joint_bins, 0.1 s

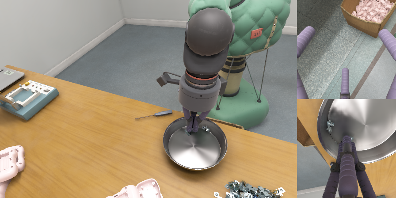R joints 34 59 -1 39 -22 68 -94, 610 -617 788, 1 -10 -99, 91 -40 5, 4. L joints 6 37 16 82 42 52 68, 600 49 855, 6 -79 -62, -98 -17 13, 102. Torso joints 110. Camera 868 -761 1171, -72 12 -68, 29 95 -14

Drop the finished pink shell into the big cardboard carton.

125 123 132 135 115 122 136 14 128 128 128 128 128 128 128 255 128
